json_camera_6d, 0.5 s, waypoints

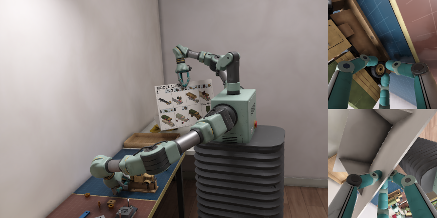R 140 -164 2008, 15 99 -2, 25 -6 -97, 0, tips 0 -8 146, 5 5 146, -5 5 146. L -206 368 1416, 25 53 81, -14 84 -52, 24, tips 0 16 143, 21 -6 144, -22 -5 144. Base. Camera 704, -8 -97 -23
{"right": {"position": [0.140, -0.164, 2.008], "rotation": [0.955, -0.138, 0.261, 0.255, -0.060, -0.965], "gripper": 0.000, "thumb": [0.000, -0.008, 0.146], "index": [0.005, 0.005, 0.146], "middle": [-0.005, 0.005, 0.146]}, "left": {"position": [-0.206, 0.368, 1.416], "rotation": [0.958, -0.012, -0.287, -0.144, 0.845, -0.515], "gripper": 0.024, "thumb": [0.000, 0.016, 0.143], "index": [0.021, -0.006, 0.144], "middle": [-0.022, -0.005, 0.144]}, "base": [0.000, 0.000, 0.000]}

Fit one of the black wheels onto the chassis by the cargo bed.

{"right": {"position": [0.140, -0.165, 2.008], "rotation": [0.955, -0.138, 0.261, 0.255, -0.061, -0.965], "gripper": 0.027, "thumb": [0.000, 0.015, 0.130], "index": [-0.022, -0.013, 0.121], "middle": [0.021, -0.012, 0.123]}, "left": {"position": [-0.206, 0.373, 1.413], "rotation": [0.958, -0.012, -0.287, -0.144, 0.845, -0.515], "gripper": 0.046, "thumb": [0.000, 0.030, 0.146], "index": [0.028, -0.015, 0.147], "middle": [-0.028, -0.014, 0.147]}, "base": [0.000, 0.000, 0.000]}
